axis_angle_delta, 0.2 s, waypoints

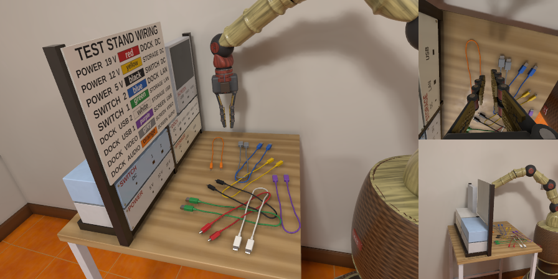R 581 -343 115, 0 7 -100, -100 -6 0, 14. Base. Camera 515 573 549, 14 -87 -48, -99 -10 -10

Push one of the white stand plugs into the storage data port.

position: 2.0 -3.3 -2.8; rotation: -0.24 -0.03 0.97 4.2
base: 0.0 0.0 0.0
